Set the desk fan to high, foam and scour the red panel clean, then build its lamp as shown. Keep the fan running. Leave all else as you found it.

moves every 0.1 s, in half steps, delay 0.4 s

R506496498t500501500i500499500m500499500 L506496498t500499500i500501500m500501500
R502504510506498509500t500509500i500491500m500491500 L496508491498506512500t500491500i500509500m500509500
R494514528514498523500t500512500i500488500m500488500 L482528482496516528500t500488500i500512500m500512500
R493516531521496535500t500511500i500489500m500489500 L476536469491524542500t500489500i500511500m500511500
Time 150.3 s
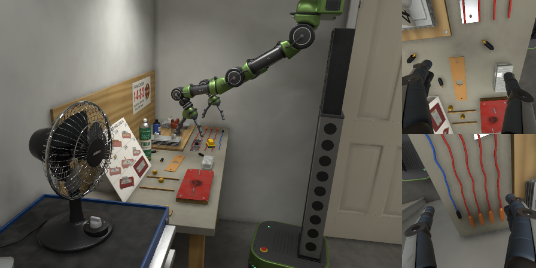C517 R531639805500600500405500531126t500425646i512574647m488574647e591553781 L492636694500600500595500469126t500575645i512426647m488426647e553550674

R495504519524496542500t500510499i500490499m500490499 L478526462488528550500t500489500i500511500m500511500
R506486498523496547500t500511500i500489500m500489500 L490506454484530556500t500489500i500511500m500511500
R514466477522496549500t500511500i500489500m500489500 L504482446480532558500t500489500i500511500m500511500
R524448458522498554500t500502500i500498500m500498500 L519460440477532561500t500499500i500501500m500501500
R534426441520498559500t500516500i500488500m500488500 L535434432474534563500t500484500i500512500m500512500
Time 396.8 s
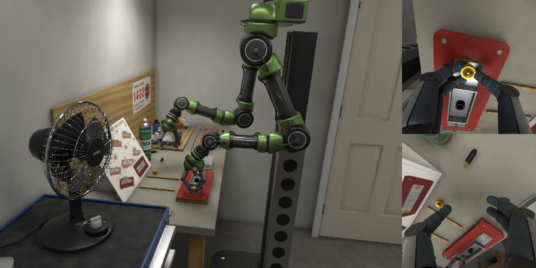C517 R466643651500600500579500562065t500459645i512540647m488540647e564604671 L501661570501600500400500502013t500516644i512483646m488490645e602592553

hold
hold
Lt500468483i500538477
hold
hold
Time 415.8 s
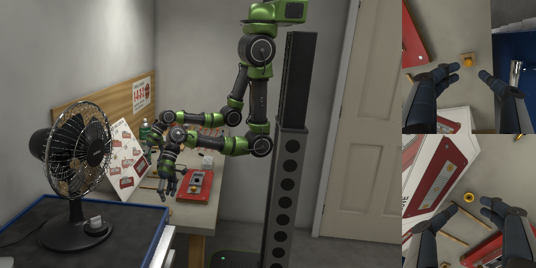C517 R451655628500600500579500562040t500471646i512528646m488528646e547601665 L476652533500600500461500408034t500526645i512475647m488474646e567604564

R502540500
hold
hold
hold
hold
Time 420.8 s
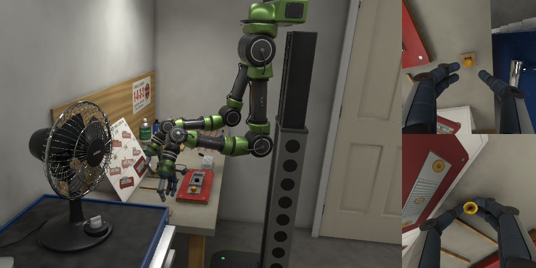C517 R450668627500600500579500561017t500484645i512517647m488518647e546601664 L476652533500600500461500408034t500526645i512475647m488474646e567604564

hold
hold
hold
R510464500502496500500
R522436498504488497500
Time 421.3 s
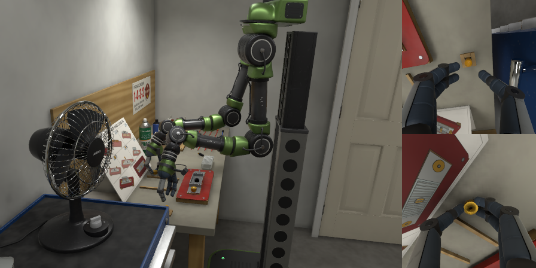C517 R450668627500600500579500561017t500484645i512518647m488518646e546601664 L476652533500600500461500408034t500526645i512475647m488474646e567604564

R560436493507462495500
R599462487510436490500i500489496m500492497
R625480484510416488500t500511496i500488496m500491497
R629482484508408490500t500513495i500487496m500489497
R625482484504404491500i500487495m500489496
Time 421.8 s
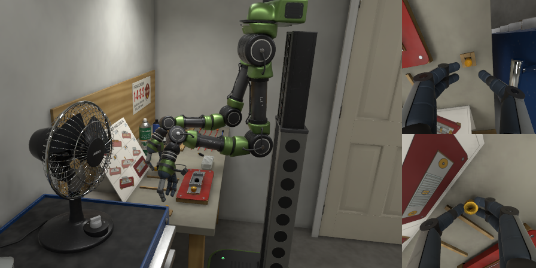C517 R452661627501600501576499565017t500484645i512518647m488518646e547601665 L475652533500600500461500408034t500526645i512475647m488474646e567604564

R621482485501404494500
R619480485497404494500
R617476486493404495500
R613474485489406496500
R607476486485410497500
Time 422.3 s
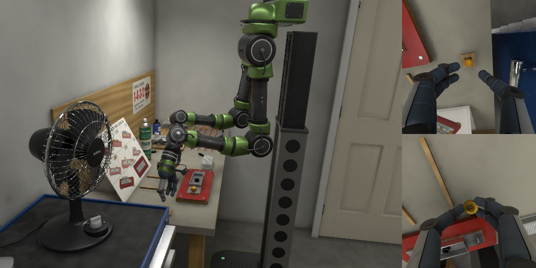C517 R478656624504599510522490597016t500484645i512517647m488518646e559603668 L476652533500600500461500408034t500526645i512475647m488474646e567604564

R586498490485428497500
R560520495487448496500
R532524498493472497500
hold
hold
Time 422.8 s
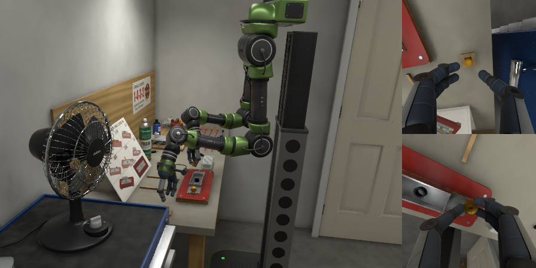C517 R503651620499600504453496588016t500484645i512517647m488517646e570604672 L476652533500600500461500408034t500526645i512475647m488474646e567604564

R502500500
hold
hold
hold
hold
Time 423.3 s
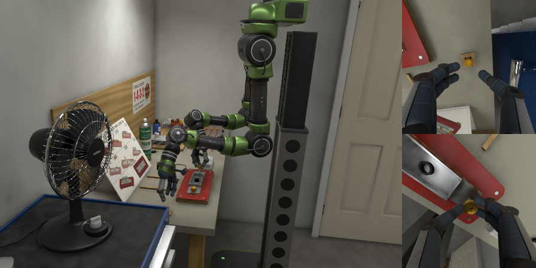C517 R508655619500600500438500579016t500484645i512517647m488517646e573604674 L475652533500600500461500408034t500526645i512475647m488474646e567604564

hold
hold
hold
hold
hold
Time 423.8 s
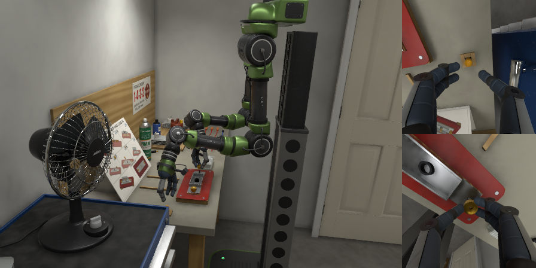C517 R508655619500600500438500579016t500484645i512517647m488517646e573604674 L476652533500600500461500408034t500526645i512475647m488474646e567604564

hold
hold
hold
R502500500
R502504498499500504500
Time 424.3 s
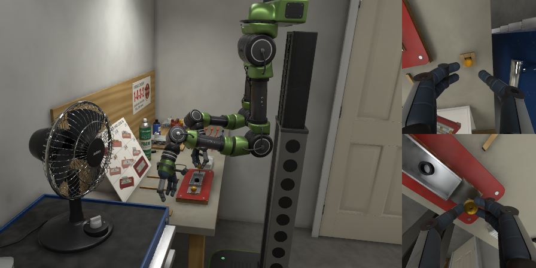C517 R508655619500600500439500579016t500484645i512517647m488517646e573604674 L476652533500600500461500408034t500526645i512475647m488474646e567604564

R501508496499500506500
R504510497499500506500
R504512499
R504512499
R502514500
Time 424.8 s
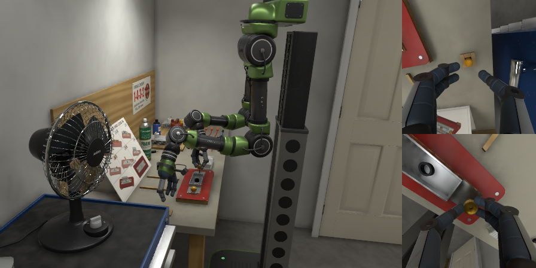C517 R508655619499600500439500579016t500484645i512517647m488517646e573604674 L475652533500600500461500408034t500526645i512475647m488474646e567604564

R502514502
R502514502
R502512502
hold
R502498502
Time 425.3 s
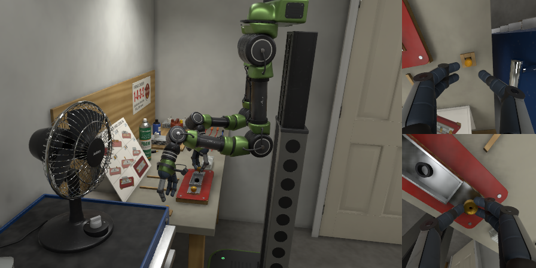C517 R508658618497600500439498579016t500484645i512517646m488517646e574604674 L476652533500600500461500408034t500526645i512475647m488474646e567604564

hold
hold
hold
hold
hold
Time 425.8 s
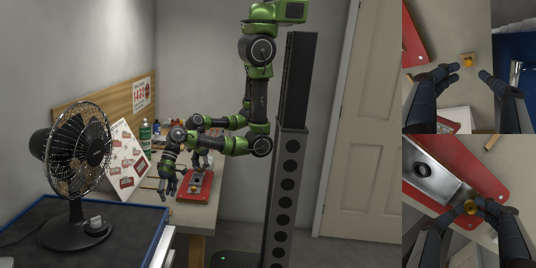C517 R508659618497600500439498579016t500484645i512517646m488517646e575604674 L476652533500600500461500408034t500526645i512475647m488474646e567604564

Rt500511496i500489496m500492497
hold
hold
hold
hold
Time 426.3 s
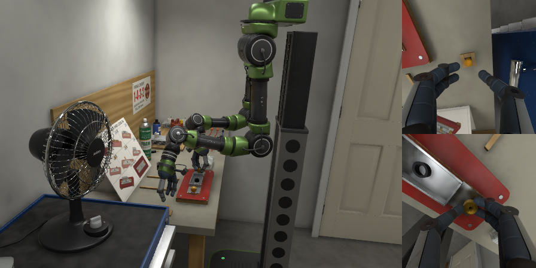C517 R508659618497600500439498579016t500484645i512517646m488517646e575604674 L476652533500600500461500408034t500526645i512475647m488474646e567604564

hold
hold
hold
hold
hold
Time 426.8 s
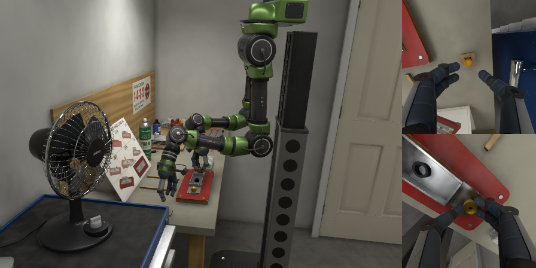C517 R508659618497600500439498579016t500484645i512517646m488517646e575604674 L476652533500600500461500408034t500526645i512475647m488474646e567604564

hold
Rt500509497i500492497m500494498
R500500502500502500500t500503499i500497499m500498499
R500502502502502498500t500499500i500501500m500501500
R497506507501500494500t500498500i500502500m500502500
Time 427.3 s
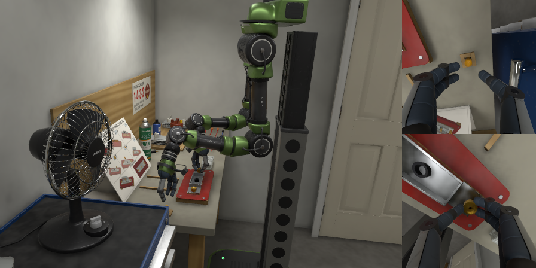C517 R508659618497600500439498579016t500484645i512517646m488517646e575604674 L476652533500600500461500408034t500526645i512475647m488474646e567604564

R491506516t500497500i500503500m500503500
R482504524t500497500i500504500m500505500
R471502518t500491499i500509500m500509500
R465502507t500494498
R460502506t500498498m500505501
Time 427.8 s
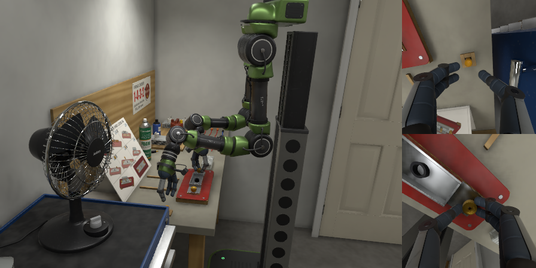C517 R508660619500600500439500579021t500480646i512518646m488519646e574604674 L476652533500600500461500408034t500526645i512475647m488474646e567604564

R463500511t500503499
R474498521t500505499
R486498531t500507499
R503498536t500509499
R520500539t500509499
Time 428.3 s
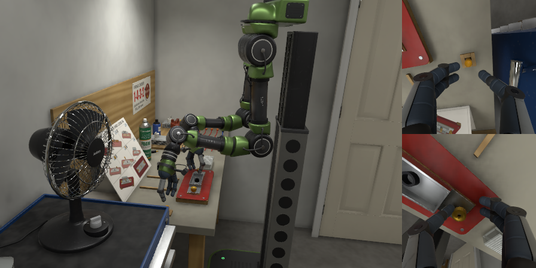C517 R503660621500600500439500579045t500465645i512527646m488527646e570604672 L476652533500600500461500408034t500526645i512475647m488474646e567604564

R535500534t500507500
R544502526
R545502510t500497501
R540502494t500494502
R526500479t500493502
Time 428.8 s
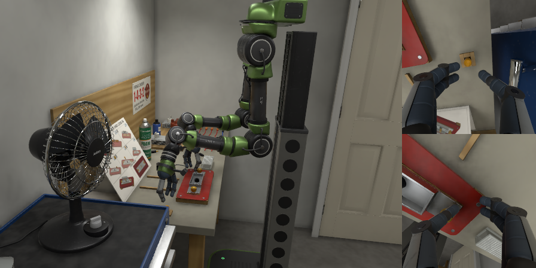C517 R499660627500600500440500580035t500475644i512528646m488528647e569604672 L475652533500600500461500408034t500526645i512475647m488474646e567604564

R514500469t500492502
R499500464t500492502
R487498462t500493501
R469496467
R461498477
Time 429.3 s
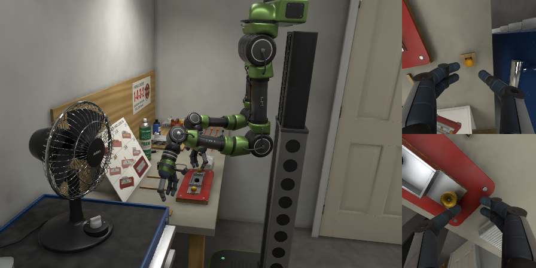C517 R507660628500600500439500579035t500476645i512528646m488528647e576604674 L476652534500600500461500408034t500526645i512475647m488474646e567604564

R460498493t500503499
R465498507t500505499
R476498523t500507499
R488498533t500508499
R503500538t500507499
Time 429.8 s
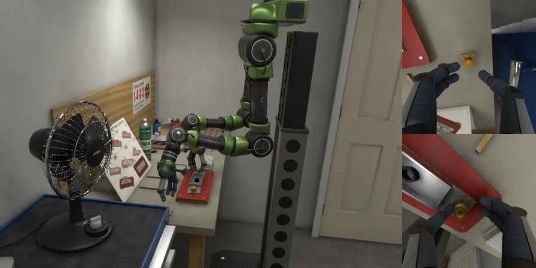C517 R503660621500600500438500579047t500464646i512528646m488528647e571604672 L476652533500600500461500408034t500526645i512475647m488474646e567604564

R520500539t500507499
R535502532
R543500522
R542502508t500496501
R540502494t500494502
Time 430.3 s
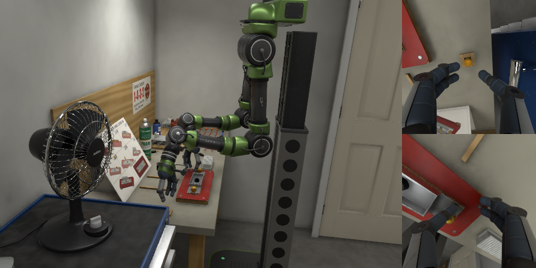C517 R498660626500600500439500580038t500472645i512528646m488528647e568604671 L475652533500600500461500408034t500526645i512475647m488474646e567604564

R526500479t500492502
R516500468t500491502
R499500464t500491501
R489500463t500493501
R485498472
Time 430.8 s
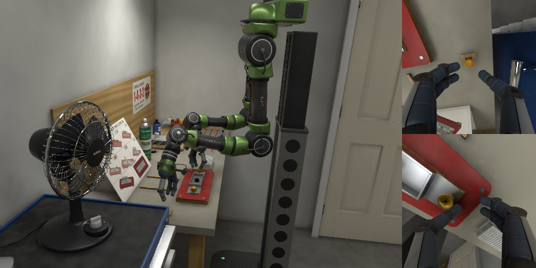C517 R506660629500600500439500579034t500477644i512528646m488528647e575604674 L476652534500600500461500408034t500526645i512475647m488474646e567604564

hold
R495498495t500503500
Rt500504499
Rt500505499
Rt500506499
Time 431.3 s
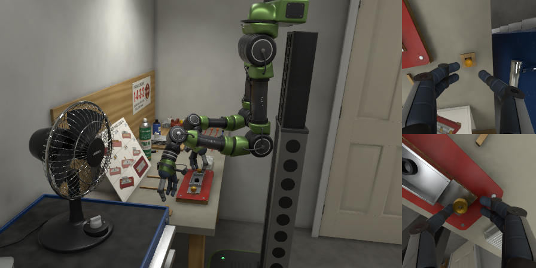C517 R506661622500600500438500579046t500465646i512528646m488528647e573604673 L476652533500600500461500408034t500526645i512475647m488474646e567604564

Rt500506499
Rt500507499
Rt500508499
hold
Rt500509498
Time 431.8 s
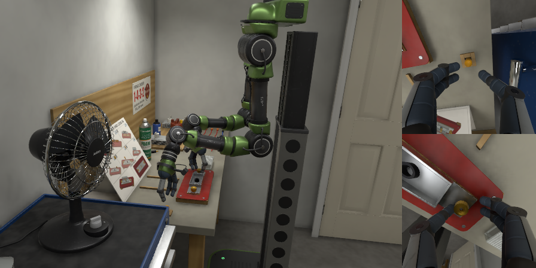C517 R506660622500600500439500579044t500466646i512528646m488528647e573604673 L476652533500600500461500408034t500526645i512475647m488474646e567604564

Rt500509498
Rt500510498
hold
Rt500510498
Rt500511498
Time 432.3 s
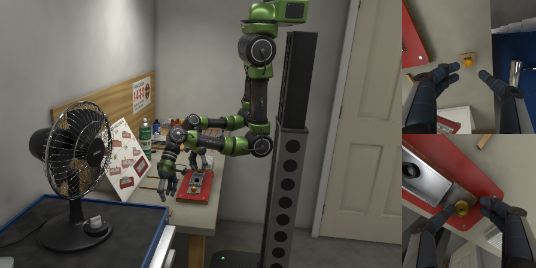C517 R506660622500600500439500579043t500468646i512528646m488528647e573604673 L476652533500600500461500408034t500526645i512475647m488474646e567604564

hold
hold
Rt500511497
Rt500512497
hold
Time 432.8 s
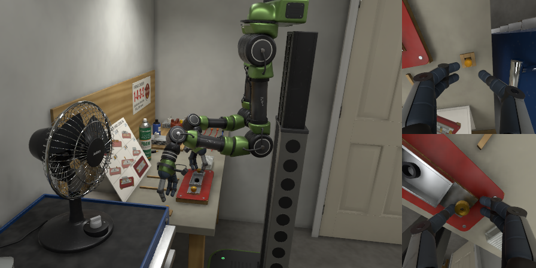C517 R506660621500600500439500579042t500469646i512528646m488528647e573604673 L476652533500600500461500408034t500526645i512475647m488474646e567604564

hold
Rt500512497
hold
Rt500513497
hold
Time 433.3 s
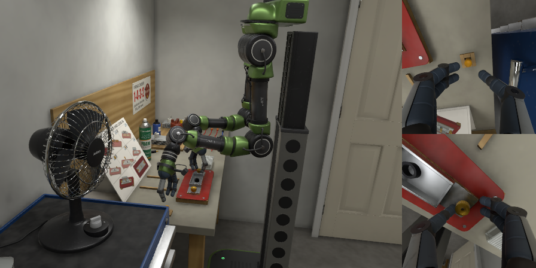C517 R506661621500600500439500579041t500469646i512528646m488528647e573604673 L476652533500600500461500408034t500526645i512475647m488474646e567604564

hold
Rt500513497
hold
R493498505
R480498500t500514497
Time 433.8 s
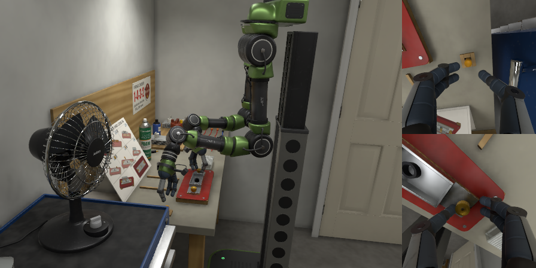C517 R506661621500600500439500579041t500470646i512528646m488528647e573604673 L476652533500600500461500408034t500526645i512475647m488474646e567604564

R469498500
R460498506
R465498519
R477500531t500514496
R495500538t500508497
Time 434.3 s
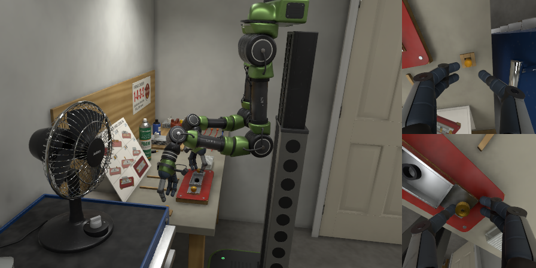C517 R505661621500600500439500579041t500469646i512528646m488528647e572604673 L476652533500600500461500408034t500526645i512475647m488474646e567604564

R509498537t500496501
R521498533t500489503
R529498525t500489503
R535500514t500491502
R539502501t500491502
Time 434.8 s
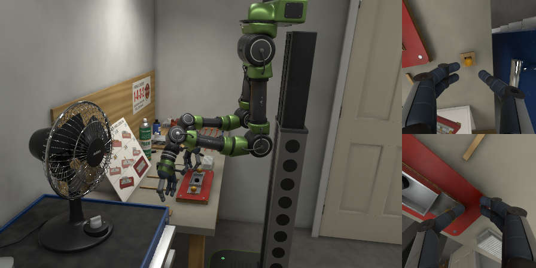C517 R499661625500600500439500579027t500483642i512528646m488528647e568604671 L475652533500600500461500408034t500526645i512475647m488474646e567604564

R536502487t500490502
R526500475t500489502
R512500465t500489502
R497500462t500492501
R483498463
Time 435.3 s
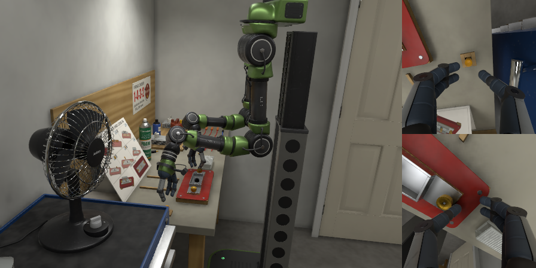C517 R505660629500600500439500579034t500477644i512528646m488528647e575604674 L475652533500600500461500408034t500526645i512475647m488474646e567604564

R470498471t500499500
R464498484t500502500
R465500500t500504499
R472500513t500505499
R482500524t500506499
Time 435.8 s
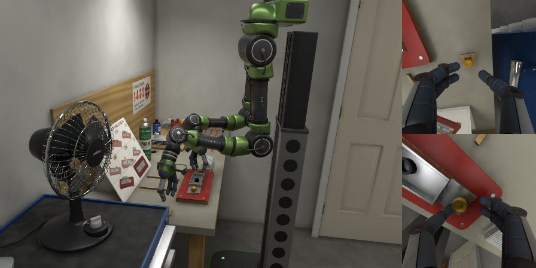C517 R506660622500600500439500579047t500464646i512528646m488528647e574604674 L476652533500600500461500408034t500526645i512475647m488474646e567604564

R494498532t500507499
R507500537t500509499
R524500538t500509499
R539502535t500507499
R547502524
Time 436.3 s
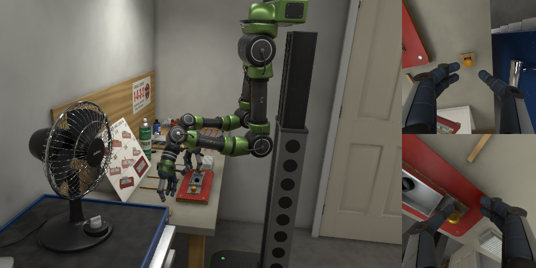C517 R499660623500600500439500579046t500465646i512528646m488528647e568604671 L475652533500600500461500408034t500526645i512475647m488474646e567604564

R546502506t500497501
R539502489t500495501
R524500475t500494501
R510500468t500493502
R495500464t500492502
